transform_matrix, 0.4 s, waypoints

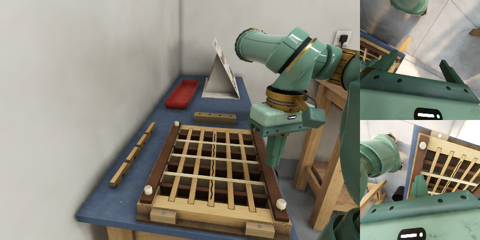R 483 12 95, 0 0 -100, 99 13 0, 0. L 356 206 221, 0 0 -100, 0 100 0, 110. Base. Camera 738 353 361, -16 -89 -42, -98 17 0
right matrix: -0.126 0.992 0.004 0.483 0.992 0.126 0.004 0.012 0.004 0.005 -1.000 0.095; gripper: 0.000
left matrix: -1.000 -0.002 -0.002 0.356 -0.002 1.000 -0.002 0.206 0.002 -0.002 -1.000 0.221; gripper: 0.110
base: 0.000 0.000 0.000

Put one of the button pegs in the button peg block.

right matrix: -0.167 0.986 0.002 0.492 0.986 0.167 0.004 0.052 0.004 0.003 -1.000 0.093; gripper: 0.024
left matrix: -1.000 -0.002 -0.001 0.356 -0.002 1.000 -0.001 0.206 0.001 -0.001 -1.000 0.221
